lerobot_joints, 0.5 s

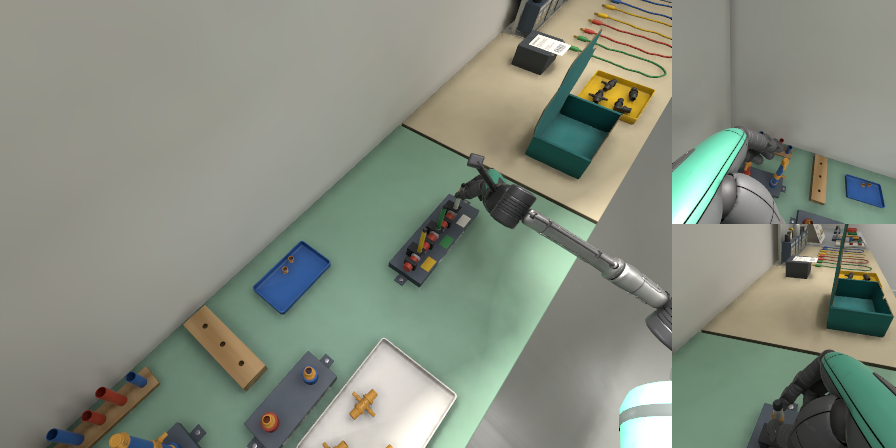R joints -32 46 46 111 15 -78 110, 323 -680 117, 54 -20 -81, -36 -93 -1, 2, tips 15 34 124, 16 59 125, 7 45 65, -10 43 58, -22 41 53. L joints 82 18 -14 83 58 -109 65, 543 108 498, -6 -73 -68, -97 -12 22, 96, tips 15 12 123, 21 -106 124, 4 -106 125, -13 -107 122, -28 -104 102. Torso joints 333. Base. Camera 367 -41 832, 23 -52 -82, -93 -36 -4
{"right_j1.pos": -31.8, "right_j2.pos": 45.6, "right_j3.pos": 45.6, "right_j4.pos": 111.0, "right_j5.pos": 14.7, "right_j6.pos": -77.8, "right_j7.pos": 110.3, "right_grip.pos": 2, "right_thumb_x.pos": 15.4, "right_thumb_y.pos": 34.5, "right_thumb_z.pos": 124.2, "right_index_x.pos": 16.0, "right_index_y.pos": 58.6, "right_index_z.pos": 125.3, "right_middle_x.pos": 6.6, "right_middle_y.pos": 44.9, "right_middle_z.pos": 65.0, "right_ring_x.pos": -10.1, "right_ring_y.pos": 42.7, "right_ring_z.pos": 57.9, "right_little_x.pos": -21.9, "right_little_y.pos": 41.4, "right_little_z.pos": 52.6, "left_j1.pos": 82.2, "left_j2.pos": 17.7, "left_j3.pos": -14.3, "left_j4.pos": 82.8, "left_j5.pos": 57.8, "left_j6.pos": -108.5, "left_j7.pos": 64.9, "left_grip.pos": 100, "left_thumb_x.pos": 15.0, "left_thumb_y.pos": 12.0, "left_thumb_z.pos": 123.1, "left_index_x.pos": 21.1, "left_index_y.pos": -105.6, "left_index_z.pos": 124.2, "left_middle_x.pos": 4.0, "left_middle_y.pos": -106.2, "left_middle_z.pos": 125.3, "left_ring_x.pos": -12.6, "left_ring_y.pos": -106.9, "left_ring_z.pos": 121.5, "left_little_x.pos": -28.2, "left_little_y.pos": -104.4, "left_little_z.pos": 102.2, "t1.pos": 332.8, "forward.pos": 0.0, "left.pos": 0.0, "turn_left.pos": 0.0}

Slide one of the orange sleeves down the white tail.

{"right_j1.pos": -31.6, "right_j2.pos": 43.7, "right_j3.pos": 40.2, "right_j4.pos": 107.2, "right_j5.pos": 10.7, "right_j6.pos": -72.1, "right_j7.pos": 113.7, "right_grip.pos": 0, "right_thumb_x.pos": 16.1, "right_thumb_y.pos": 41.3, "right_thumb_z.pos": 122.4, "right_index_x.pos": 17.0, "right_index_y.pos": 51.9, "right_index_z.pos": 123.3, "right_middle_x.pos": 6.5, "right_middle_y.pos": 44.8, "right_middle_z.pos": 65.6, "right_ring_x.pos": -10.2, "right_ring_y.pos": 42.8, "right_ring_z.pos": 57.8, "right_little_x.pos": -21.6, "right_little_y.pos": 41.5, "right_little_z.pos": 52.7, "left_j1.pos": 82.3, "left_j2.pos": 17.7, "left_j3.pos": -14.4, "left_j4.pos": 82.7, "left_j5.pos": 57.8, "left_j6.pos": -108.5, "left_j7.pos": 64.9, "left_grip.pos": 100, "left_thumb_x.pos": 15.0, "left_thumb_y.pos": 12.0, "left_thumb_z.pos": 123.1, "left_index_x.pos": 21.1, "left_index_y.pos": -105.6, "left_index_z.pos": 124.2, "left_middle_x.pos": 4.0, "left_middle_y.pos": -106.2, "left_middle_z.pos": 125.3, "left_ring_x.pos": -12.6, "left_ring_y.pos": -106.9, "left_ring_z.pos": 121.5, "left_little_x.pos": -28.2, "left_little_y.pos": -104.4, "left_little_z.pos": 102.2, "t1.pos": 332.5, "forward.pos": -0.1, "left.pos": 0.2, "turn_left.pos": 0.0}
